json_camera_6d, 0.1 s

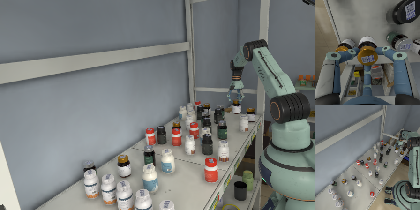R 559 -30 1603, 9 96 26, -40 -21 89, 41, tips 0 -29 146, 26 14 146, -24 14 146. Base. Camera 601, -8 -96 -27
{"arm": {"position": [0.559, -0.030, 1.603], "rotation": [-0.914, 0.180, -0.364, -0.396, -0.205, 0.895], "gripper": 0.041, "thumb": [0.000, -0.029, 0.146], "index": [0.026, 0.014, 0.146], "middle": [-0.024, 0.014, 0.146]}, "base": [0.000, 0.000, 0.000]}

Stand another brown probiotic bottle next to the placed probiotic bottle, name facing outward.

{"arm": {"position": [0.570, -0.002, 1.626], "rotation": [-0.908, 0.186, -0.376, -0.411, -0.213, 0.886], "gripper": 0.027, "thumb": [0.000, -0.012, 0.139], "index": [0.003, 0.001, 0.134], "middle": [-0.002, 0.001, 0.135]}, "base": [0.000, 0.000, 0.000]}
